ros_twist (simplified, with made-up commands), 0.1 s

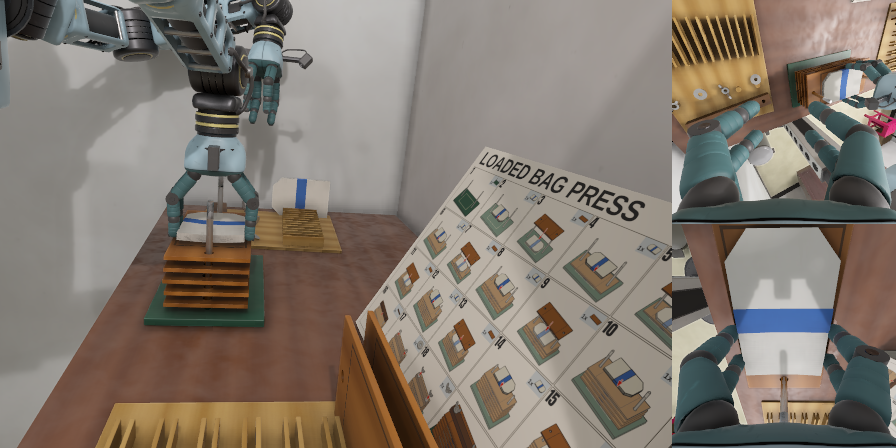R 410 70 115, -1 0 -100, 100 8 -1, 89, tips 19 -53 132, 19 52 132, -19 52 132, -19 -53 132. L 448 358 265, -4 -38 -93, -10 -92 38, 50, tips 19 33 131, 19 -33 131, -19 -33 131, -19 33 131. Base. Camera 517 -639 333, 10 96 -27, 99 -7 10

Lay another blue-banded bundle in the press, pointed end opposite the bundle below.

right_twist: {linear: {x: 0.000, y: 0.000, z: 0.000}, angular: {x: 0.00, y: 0.00, z: 0.00}}
right_gripper: {position: 0.075}
right_thumb: {thumb_x: 0.000, thumb_y: 0.000, thumb_z: 0.000}
right_index: {index_x: 0.000, index_y: 0.000, index_z: 0.000}
right_middle: {middle_x: 0.000, middle_y: 0.000, middle_z: 0.000}
right_ring: {ring_x: 0.000, ring_y: 0.000, ring_z: 0.000}
left_twist: {linear: {x: 0.000, y: 0.000, z: 0.000}, angular: {x: 0.00, y: 0.00, z: 0.00}}
left_gripper: {position: 0.050}
left_thumb: {thumb_x: 0.000, thumb_y: 0.000, thumb_z: 0.000}
left_index: {index_x: 0.000, index_y: 0.000, index_z: 0.000}
left_middle: {middle_x: 0.000, middle_y: 0.000, middle_z: 0.000}
left_ring: {ring_x: 0.000, ring_y: 0.000, ring_z: 0.000}
cmd_vel: {linear: {x: 0.000, y: 0.000}, angular: {z: 0.00}}
